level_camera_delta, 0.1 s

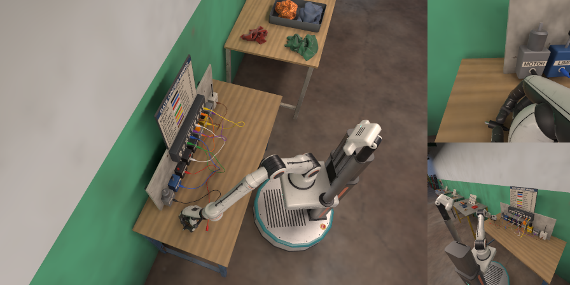R -265 1802 448, -28 86 -42, -72 10 69, 0, tips 24 51 154, 26 79 156, 9 63 90, -14 59 81, -31 59 73. Base. Camera 1819, -5 87 50, 100 5 0

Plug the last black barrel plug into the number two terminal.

R491451484498499506500t501506497i501494497m500501499r500502499l500501498 B500500500
